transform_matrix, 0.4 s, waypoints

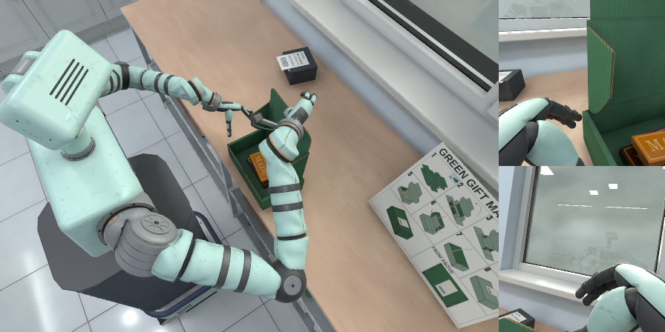R 551 -85 331, 35 68 -64, 90 -6 43, 45, tips 13 11 105, 18 68 105, 3 69 106. L 463 71 101, -3 -67 -74, -100 2 3, 81, tips 13 10 103, 18 -90 104, 3 -90 105. Base. Camera 165 -501 1021, 23 41 -88, 84 -54 -4
right matrix: -0.252 0.903 0.348 0.551 0.728 -0.060 0.683 -0.085 0.637 0.425 -0.643 0.331; gripper: 0.045; thumb: 0.013 0.011 0.105; index: 0.018 0.068 0.105; middle: 0.003 0.069 0.106
left matrix: 0.004 -0.999 -0.034 0.463 -0.744 0.019 -0.667 0.071 0.668 0.028 -0.744 0.101; gripper: 0.081; thumb: 0.013 0.010 0.103; index: 0.018 -0.090 0.104; middle: 0.003 -0.090 0.105
base: 0.000 0.000 0.000

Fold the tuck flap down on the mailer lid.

right matrix: -0.252 0.903 0.348 0.548 0.729 -0.059 0.682 -0.086 0.636 0.426 -0.644 0.311; gripper: 0.030; thumb: 0.013 0.019 0.105; index: 0.018 0.060 0.105; middle: 0.003 0.059 0.106
left matrix: 0.004 -0.999 -0.034 0.461 -0.744 0.020 -0.668 0.052 0.668 0.028 -0.744 0.093; thumb: 0.013 0.011 0.103
